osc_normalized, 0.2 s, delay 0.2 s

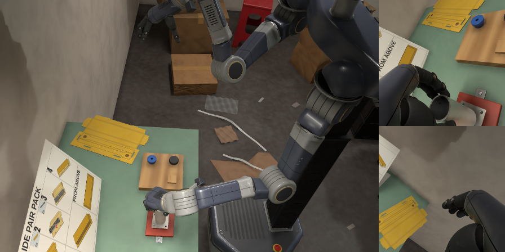R 541 -116 519, 0 0 -100, 100 0 0, 96, tips 15 -12 123, 21 106 124, 4 106 125, -13 107 122, -28 104 102. L 539 287 120, 0 0 -100, -69 73 0, 31, tips 15 -23 124, 24 -69 125, 6 -69 125, -10 -42 56, -22 -42 51. Base. Camera 546 842 1173, -9 -66 -75, -100 6 7

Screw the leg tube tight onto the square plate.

[0.001, -0.002, -0.001, 0.000, 0.000, 0.000, -1.00, 0.000, 0.000, 0.000, 0.000, 0.000, 0.000, 0.000, 0.000, 0.000, 0.000, 0.000, 0.000, 0.000, 0.000, 0.000, 0.002, -0.005, -0.001, -0.006, 0.010, -0.388, 0.67, 0.000, 0.000, 0.000, 0.000, 0.000, 0.000, 0.000, 0.000, 0.000, 0.000, 0.000, 0.000, 0.000, 0.000, 0.000, 0.000, 0.000, 0.000]
